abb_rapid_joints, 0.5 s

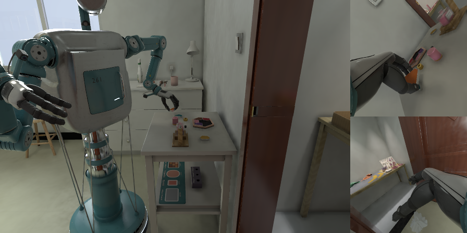R joints 8 23 44 137 58 -87 54, 423 -366 330, 54 66 -53, 80 -60 6, 96, tips 15 -12 123, 21 106 124, 4 106 125. L joints 32 99 -120 128 -70 -69 141, 195 455 66, 35 16 -92, -93 -8 -36, 37, tips 15 -17 125, 24 -69 126, 6 -69 125. Torso joints 332. Base. Camera 917 -629 485, -51 79 -34, 84 54 -2
T_ROB_R: MoveAbsJ [8.0,22.8,43.9,137.4,57.8,-86.7,53.6], vmax, fine, tool0;
T_ROB_R: g_MoveTo 96.0;
T_ROB_R: Set_thumb [15.0,-12.0,123.1];
T_ROB_R: Set_index [21.2,105.6,124.3];
T_ROB_R: Set_middle [4.0,106.3,125.3];
T_ROB_L: MoveAbsJ [32.1,99.5,-119.8,127.6,-70.2,-69.1,141.5], vmax, fine, tool0;
T_ROB_L: g_MoveTo 37.0;
T_ROB_L: Set_thumb [15.0,-17.2,124.5];
T_ROB_L: Set_index [23.7,-69.0,125.5];
T_ROB_L: Set_middle [6.1,-69.4,125.1];
Set_torso [331.5];
Set_base [0.0,0.0,0.0];

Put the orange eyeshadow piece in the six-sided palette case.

T_ROB_L: MoveAbsJ [40.6,98.7,-101.6,121.8,-58.0,-43.2,131.7], vmax, fine, tool0;
T_ROB_L: g_MoveTo 22.4;
T_ROB_L: Set_thumb [16.0,-31.8,122.3];
T_ROB_L: Set_index [22.8,-60.5,123.7];
T_ROB_L: Set_middle [5.7,-63.3,123.4];
